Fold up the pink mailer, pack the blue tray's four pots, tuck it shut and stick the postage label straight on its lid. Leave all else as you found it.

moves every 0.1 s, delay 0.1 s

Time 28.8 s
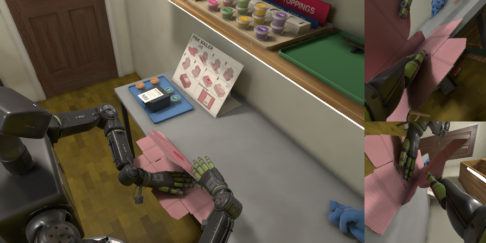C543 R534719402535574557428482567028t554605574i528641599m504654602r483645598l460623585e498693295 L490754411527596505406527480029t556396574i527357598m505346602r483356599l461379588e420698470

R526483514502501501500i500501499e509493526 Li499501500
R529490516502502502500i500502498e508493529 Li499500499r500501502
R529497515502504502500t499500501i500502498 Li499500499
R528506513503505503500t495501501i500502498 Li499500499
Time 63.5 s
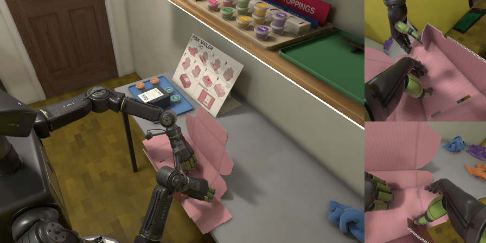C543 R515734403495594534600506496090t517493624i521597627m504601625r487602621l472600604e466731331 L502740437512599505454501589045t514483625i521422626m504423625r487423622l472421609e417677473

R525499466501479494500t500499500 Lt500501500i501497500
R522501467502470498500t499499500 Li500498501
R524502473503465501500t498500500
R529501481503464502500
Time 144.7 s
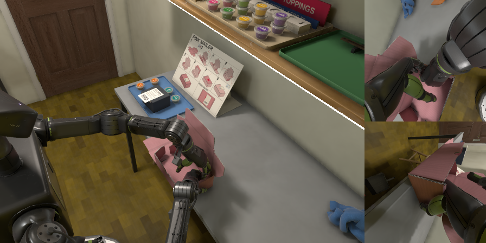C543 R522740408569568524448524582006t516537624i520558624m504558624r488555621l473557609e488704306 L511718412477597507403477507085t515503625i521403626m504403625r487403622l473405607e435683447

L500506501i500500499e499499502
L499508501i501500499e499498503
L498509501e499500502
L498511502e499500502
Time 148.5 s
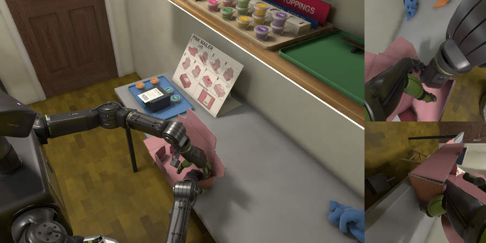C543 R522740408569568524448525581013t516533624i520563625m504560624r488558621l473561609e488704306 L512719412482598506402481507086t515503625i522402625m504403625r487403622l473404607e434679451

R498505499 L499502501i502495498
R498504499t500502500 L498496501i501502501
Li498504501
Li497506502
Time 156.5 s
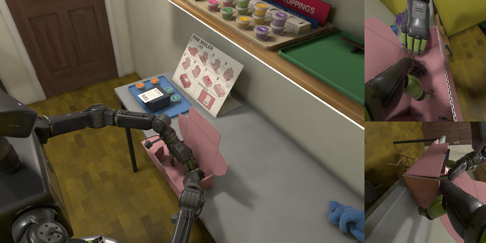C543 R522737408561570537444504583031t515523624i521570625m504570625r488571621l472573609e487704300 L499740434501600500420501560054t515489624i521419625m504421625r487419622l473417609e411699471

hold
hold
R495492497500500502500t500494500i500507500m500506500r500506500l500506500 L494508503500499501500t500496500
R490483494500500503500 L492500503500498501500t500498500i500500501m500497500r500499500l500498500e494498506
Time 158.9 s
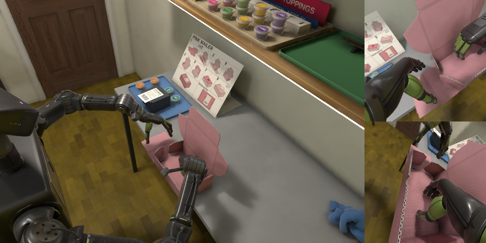C543 R505741423502600503480498598052t516513624i521580625m504581625r488581621l473583609e491701328 L475730467520595474410508458093t515507624i521399625m504399626r487399622l472400605e370698488

R500512499 L496519505498490499500
R500512498 L500507501
Rt499501501 L502501500500500500500
hold
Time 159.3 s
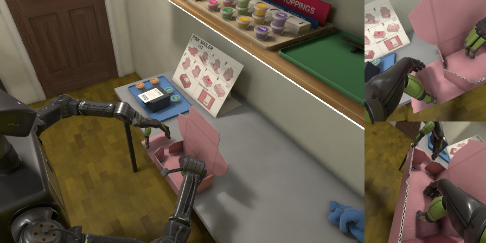C543 R505741424502600502480499598053t516512624i521580625m504581625r488581621l473583609e491701329 L474735469524594474414508450093t515507624i521399625m504399626r487399622l472400605e368700487

hold
Rt498502501
Rt498503501
L501499498
L502500498
hold
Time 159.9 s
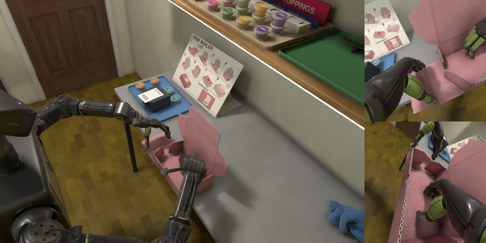C543 R505741424502600501480499598053t516512625i521580625m504581625r488581621l473583609e491701329 L474734468524594474414508450093t515507624i521399625m504399626r487399622l472400605e369700487

Rt498503500
hold
hold
Rt498504500 L507502489500499500500
Rt497504500 L513506479
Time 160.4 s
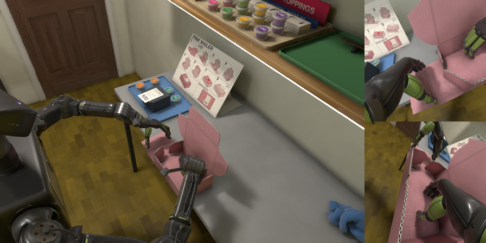C543 R505741424502600501480499598053t516512625i521580625m504581625r488581621l473583609e491701329 L475735468524594474414508450093t515507624i521399625m504399626r487399622l472400605e369700487

R501512497501499501500 L516507475
L516504476
R501512498501500500500 L516502475
R500512498501500500500t497504500 L516501475e523505492
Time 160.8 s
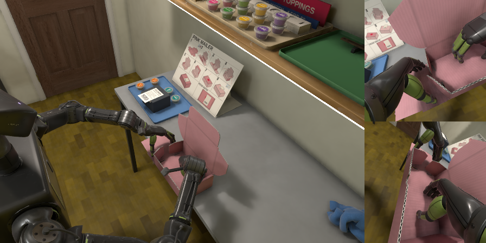C543 R505741424502600500480500598053t516513624i521580625m504581625r488581621l473583609e491701330 L482737456524594474414508449093t515507624i521399625m504399626r487399622l472400605e379706483

L516500475
L516499475i501500500
R501511497501499500500t498505500 L517500473
Rt498506500 L516501472t510501501
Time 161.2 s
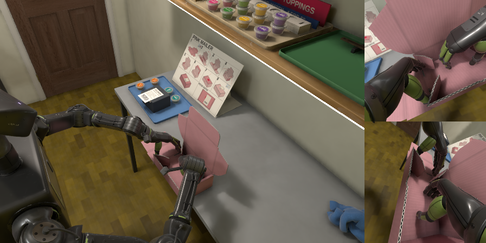C543 R505741424503600499480501598054t515511624i521581625m504581625r488581621l473583609e491701330 L489737446524594474414508449090t510505624i520400626m504399626r487399622l472400605e389708479

R502511497501500500500t498507500 L510500482t508503500
L502499495t506504500
Rt497506500i500499501 L493498510500500500500
R501511498500500500500 L486497522t504507499m501498499
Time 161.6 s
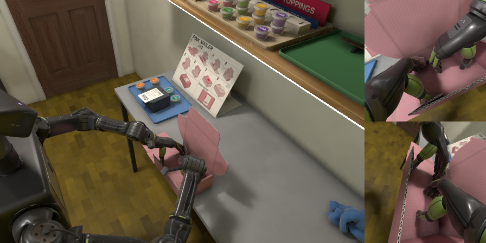C543 R505741423503600499480501598053t516513624i521581625m504581625r488581621l473583609e491701330 L490737443524594475414508449089t518504625i521400625m504400626r487399622l472400605e391709477

Ri500498501 L483497527
Ri500498500 L483497527t499505499m500499500
Rt497506499 L483497527t498504499i500499500m500500501e476488514
R501512498499499500500 L483497527t497502499m500501500
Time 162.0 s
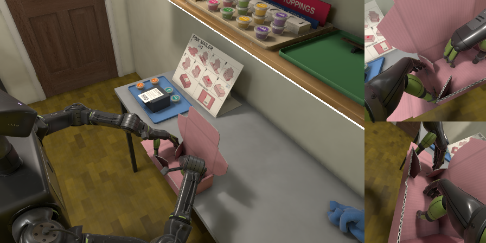C543 R505741424502600500480501598053t515513625i521581626m504581625r488581621l473583609e491701330 L484736454524594475414508449095t519509624i521400625m504398625r487399622l472400605e383707481

L484496527t497498500m500501500
L486497524
R500512497498500499500t497507500 L491498515t499498501
L497499505
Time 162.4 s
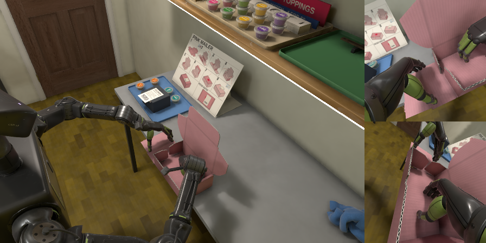C543 R505741424502600500480501598052t515513624i521580625m504581625r488581621l473583609e491701330 L477735465524594475414508449094t515508624i521399625m504399625r487399622l472400605e373702486

hold
hold
Rt499504500 L499500500501500500500i500501500m500501500l500499499
Rt500504500 L488499499507500498500t500489500i500512500m500512500r500511499l501507503
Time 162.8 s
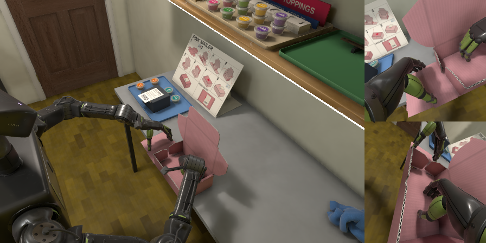C543 R505741424503600499480501598050t513515624i521580625m504581625r488581621l473583609e491701330 L476734465524594475414509449093t515507625i521399626m504399625r487399622l472400604e371702487

Rt500503500 L477497498513500495500l501506503
R501512497499500500500 L471496498515500494500t500491499i500510499m500512500r500511500l500506503
Rt500503500i499500501 L471497498515500494500t500491500i500510500m500512500r500513500l500514503
L471497498516500495500t500489500i500512500m500512500r500512500l500511502
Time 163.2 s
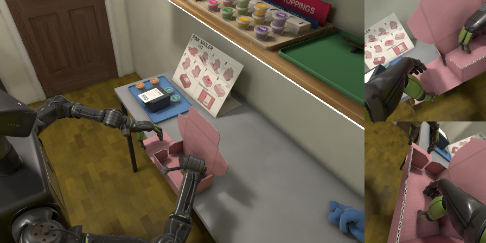C543 R505741424502600499480501598050t514515624i521580625m504581625r488581621l473583609e491701330 L466733465531595492415524452067t515495624i521413625m504413625r487412622l472407608e362701487

Rt501502500 L472498497516500495500t500489500i500512500m500512500r500512500l500513500
L475500495515500495500t500491500i500512500m500511500r500511500l500510500
L479503493514499493500t500491500i500505500m500505500r500505500l500509500
Rt502502500i500501500 L484507490506495487500t500499500i500501500m500501500r500504500
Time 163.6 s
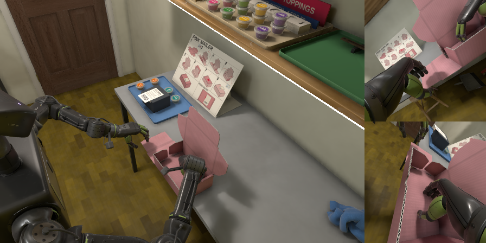C543 R505741424502600500480501598050t513515624i521579626m504581625r488581621l473583609e491701330 L454732464539591514418542460039t515483625i521428626m504429626r487428622l473424609e351700487

Ri500502500 L488511488498492481500t500493499i500505499m500503499e480517486
Rt502501500 L492514485495491477500t500496500i500502500m500502500e484525481
Rt502501500 L495516482494491476500t500492499i500504500m500502500
Rt503500500 L497517481494491477500t500499500i500499500
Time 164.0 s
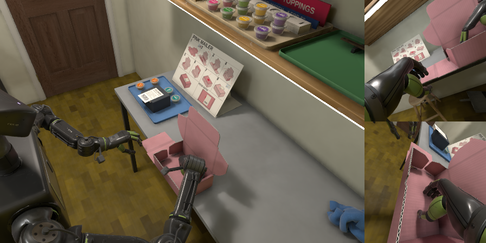C543 R505741424502600500480501598050t514515624i521580625m504581625r488581621l473583609e491701330 L450737458562576518439562450030t515476624i521431625m504431625r487430622l473428609e342707481

L497518481495490477500
L498518481495490477500
Ri499502501 L499518483494491477500
Rt503500501 L501517489495494483500
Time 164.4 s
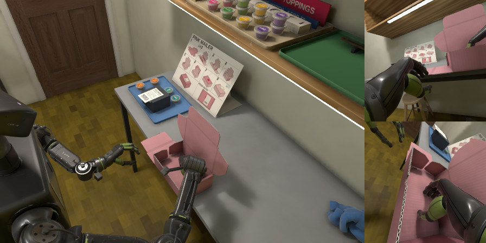C543 R505741424503600500480501598050t514515624i521580625m504581625r488581621l473583609e491701330 L449744450582553523471572438029t515475624i521431625m504431625r487430622l473428609e340724466

Rt503499501 L504517495496496489500
R500512497t504499501 L506517500496497492500e510511490
L507517501496497492500
Ri499503500 L507517502496497492500
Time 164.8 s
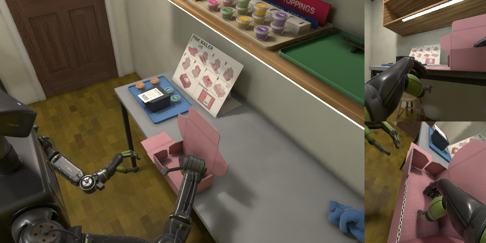C543 R505741424503600500479501598050t514515624i521579626m504581625r488581621l473583609e491701330 L451752448589538525490571431030t515476624i521431625m504431625r487430622l473428609e344733456

Rt504498500 L506516502496497493500
Rt505498500 L504510501
Rt505497500i499503500
hold
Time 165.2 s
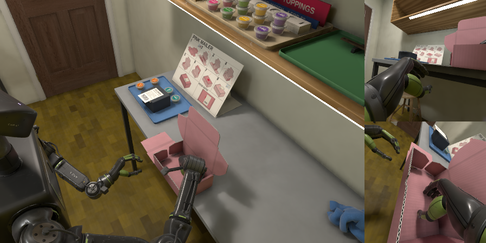C543 R505741424503600500479501598050t514515624i521580625m504581625r488581621l473583609e491701330 L453756449591533527496569428030t515476624i521431625m504431625r487430622l473428609e346736453

hold
Rt506497501
Ri499504500
Rt506496501 L500501501
hold
L501500501
Rt506495501
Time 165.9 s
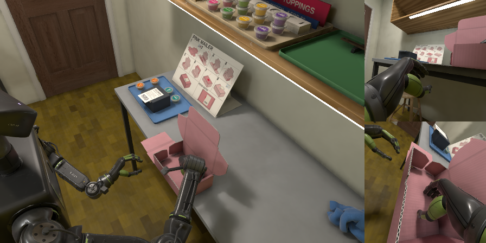C543 R505741424503600499479501598051t514515624i521580625m504581625r488581621l473583609e491701331 L452756449591533527496569428030t515476624i521431625m504431625r487430622l473428609e346736453

hold
L502499501
L511498506
Rt506494500 L521498512
Ri500503501 L525497515
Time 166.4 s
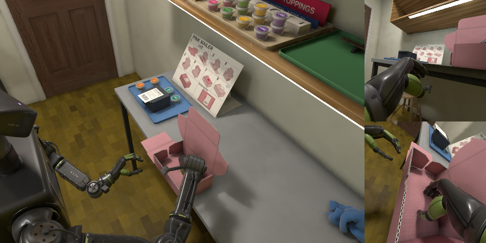C543 R505741424503600499479502598051t515515625i520581625m504581625r488581621l473583609e491700331 L456756451591533527496569428030t515476624i521431625m504431625r487430622l473428609e349736453

L524496515
Ri500503501 L515491509
L506485503
L502482501
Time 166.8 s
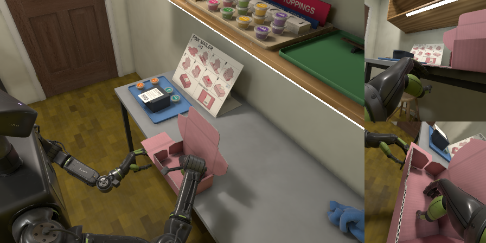C543 R505741424503600500479501598053t517513624i521580626m504581625r488581621l473583609e491701330 L464754456590533527496569428030t515476624i521431625m504431625r487430622l473428609e353736454

L502482500e500496506
Rt503496500 L502482499e501496506
Ri500503500 L503483497i500498501
L503483495
